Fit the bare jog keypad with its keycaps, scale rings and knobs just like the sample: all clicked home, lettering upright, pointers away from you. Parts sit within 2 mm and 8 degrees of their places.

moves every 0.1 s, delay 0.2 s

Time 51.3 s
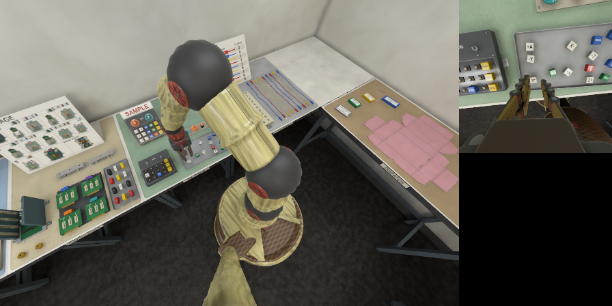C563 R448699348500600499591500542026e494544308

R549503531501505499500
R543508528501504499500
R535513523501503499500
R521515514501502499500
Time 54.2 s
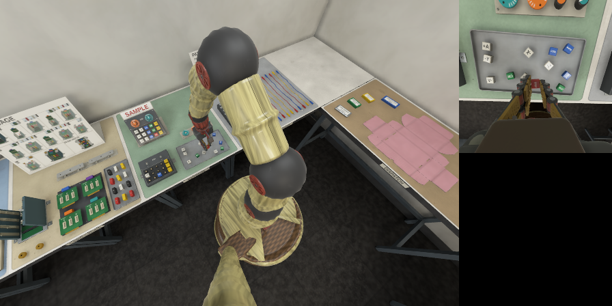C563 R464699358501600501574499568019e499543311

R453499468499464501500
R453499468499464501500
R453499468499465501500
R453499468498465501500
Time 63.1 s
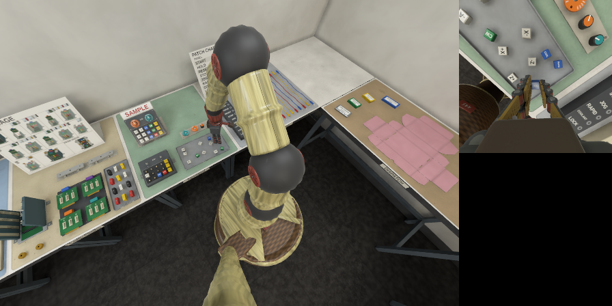C563 R481701372501600501518499598019e505545317

R444497469499517501500
R445499468499517501500
R446499468500516502500
R446499468500516502500
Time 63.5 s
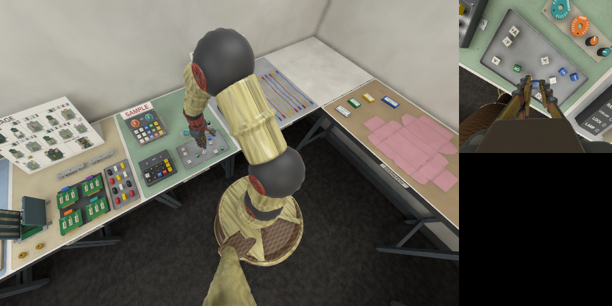C563 R458698359502600500542499591019e495545311

R446499468499516502500
R446499469499517502500
R446499469499517501500
R446500469499516501500
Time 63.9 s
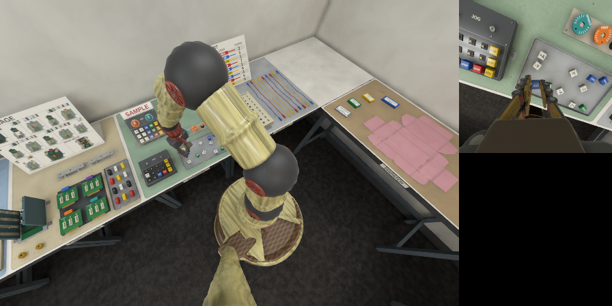C563 R435698346501600501562499578019e484547305

R447500469499516501500
R452501472499515502500
R460503476499513502500
R475507485499508501500
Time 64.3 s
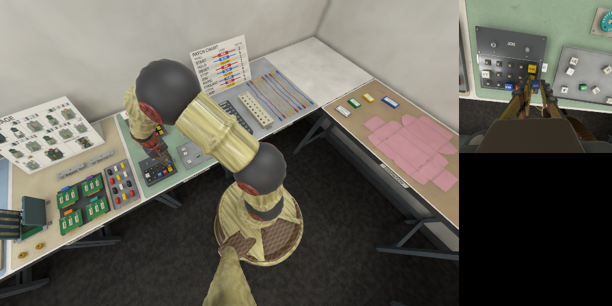C563 R412699333502600500579498561019e472552300

R488508492500504501500
R497505498500502501500
hold
R501499500
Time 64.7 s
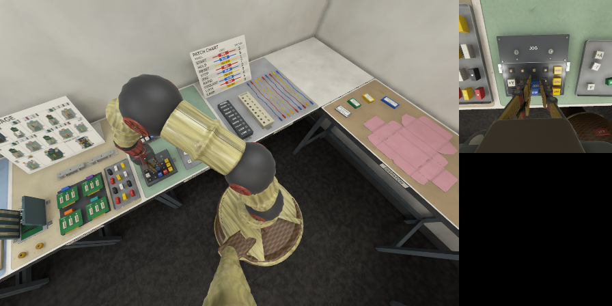C563 R402702327501600500586499552019e468555299

R501499499
hold
hold
R501502500
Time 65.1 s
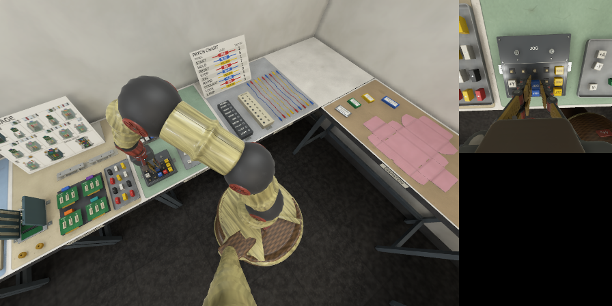C563 R402702327501600500586499552019e467555299

R501505500
R501507500
R501506500500501500510
R502503500500501500505
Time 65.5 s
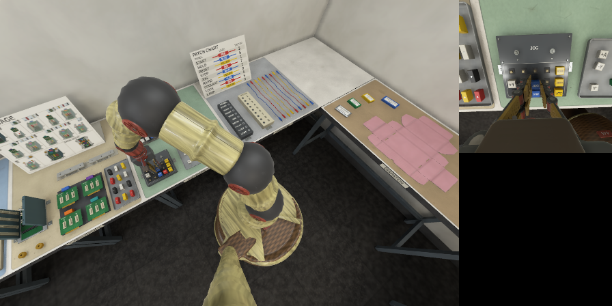C563 R402704327501600500586499552019e466557299

hold
hold
hold
hold
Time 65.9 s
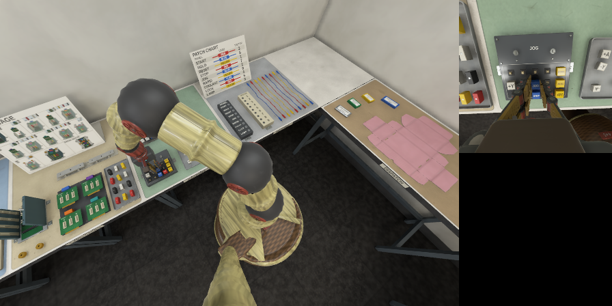C563 R401705328501600500586499551021e465558300

R502496499
R503491498
R503486498
R502489498
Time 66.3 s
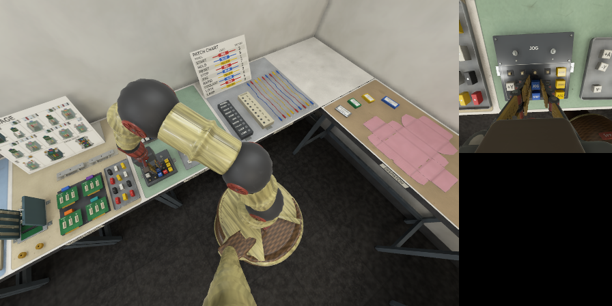C563 R402705327501600500586499551024e466557299

hold
hold
R501498500500500500476
hold
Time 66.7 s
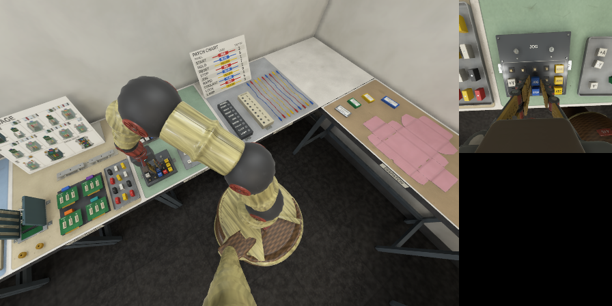C563 R402702327501600500586499551024e467555299

R502498500
hold
hold
hold
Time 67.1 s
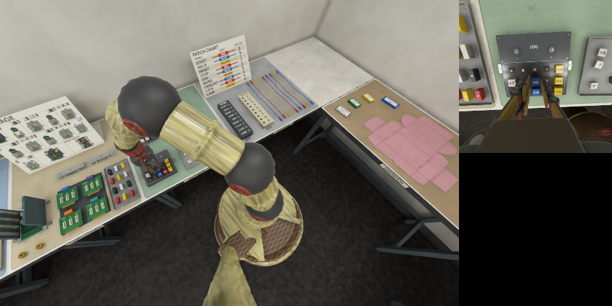C563 R402702327501600500586499551024e467555299

hold
hold
R501499500
R501505500
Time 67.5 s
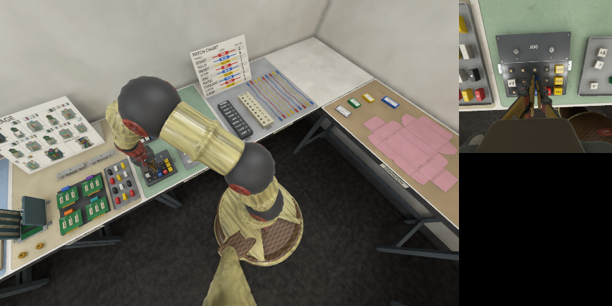C563 R402702327501600500586499551000e467555299

R501511500
R502515499
R502515499
R502516500
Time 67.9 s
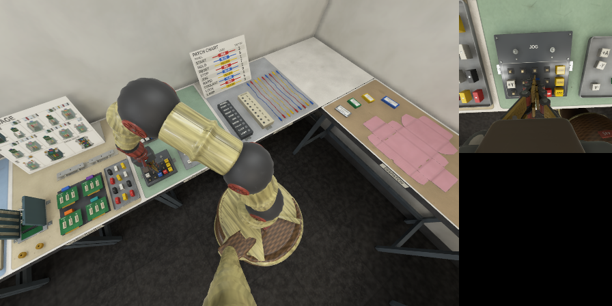C563 R402705327501600500586499551000e465557299

hold
hold
R503502500500500500500
R507489502500500500520
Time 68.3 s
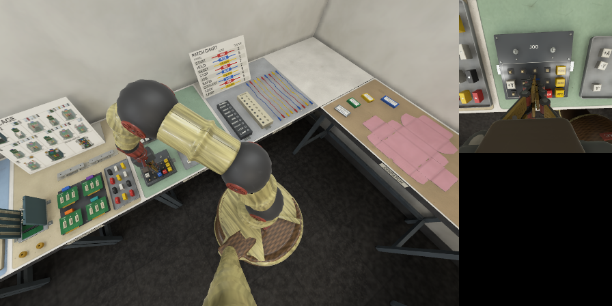C563 R400705328501600500586499551000e462558301

R522483508
R539483514
R552489518500501501500
R555494521
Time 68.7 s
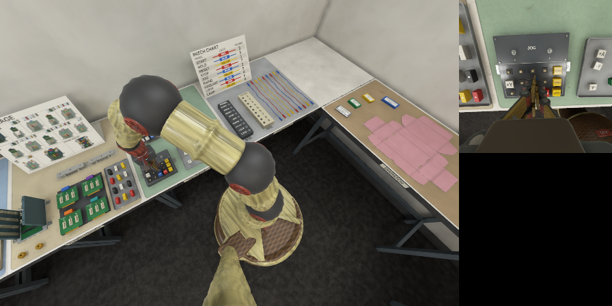C563 R408701329501600500586499551002e474552300

R556498523500502499500
R556499524
R556499524501501499500
R557499523
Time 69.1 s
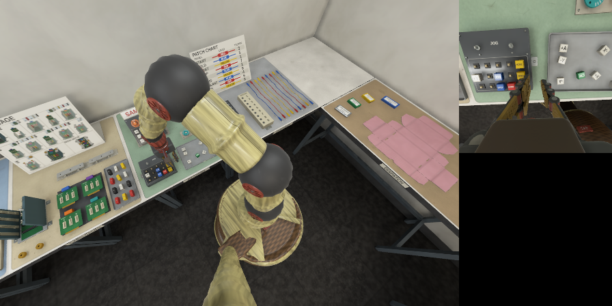C563 R430700339500600499587501549026e485547304

R557498523501501499500
R557498524
R557500524500501499500
R556503523500502499500
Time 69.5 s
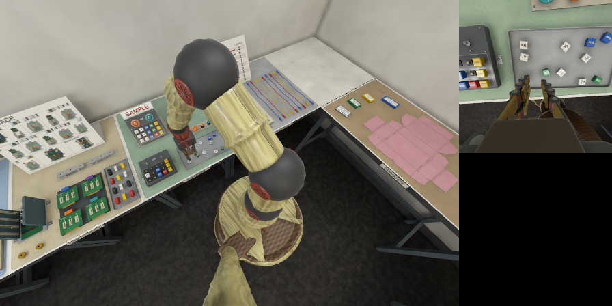C563 R454700349499600500588501548026e497543307

R549509520
R540513517
R524515510
R510513504
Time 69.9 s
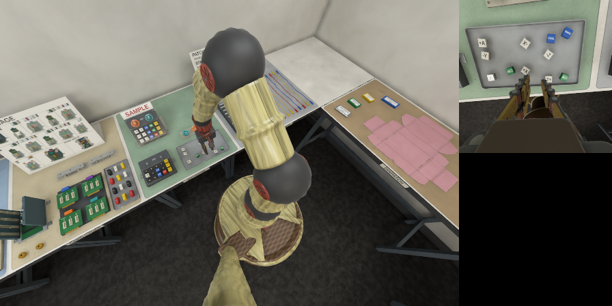C563 R476703357499600499589501546026e505544313

R502507501
hold
R500499499
hold
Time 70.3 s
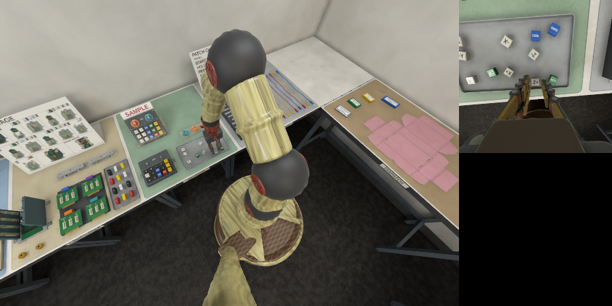C563 R480708359500600499589500546026e505546316

hold
hold
R501504500500501500500
R501508500
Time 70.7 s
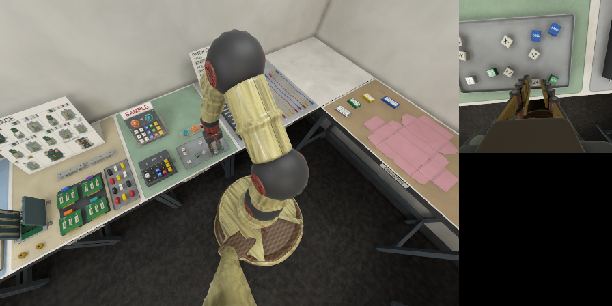C563 R480708359500600500589500546026e505546316

R501510500
R501508500501500500489
R502504499
R501500499
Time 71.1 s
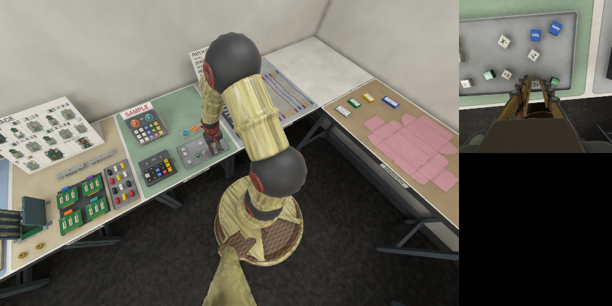C563 R480712359501600500589499545026e503549319

hold
hold
hold
hold
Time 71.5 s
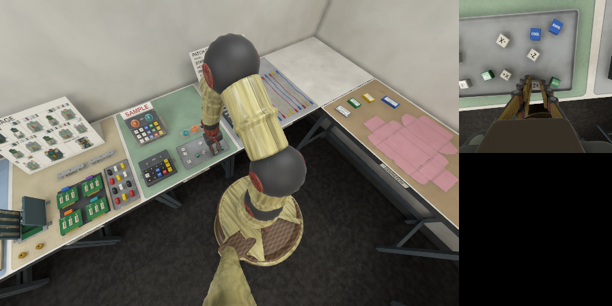C563 R480712359501600500589499545020e503549319

hold
R501498500500500500494
R501492500
R500486499500498500500
R497478497500489500500
